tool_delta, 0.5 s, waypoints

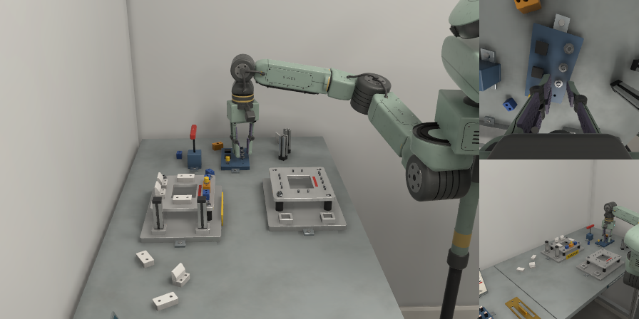R 4 623 1491, -1 100 0, 96 1 28, 27. Base. Camera 669, 0 40 92, 100 1 0

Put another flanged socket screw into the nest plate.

R500500508500500500481 B500500500
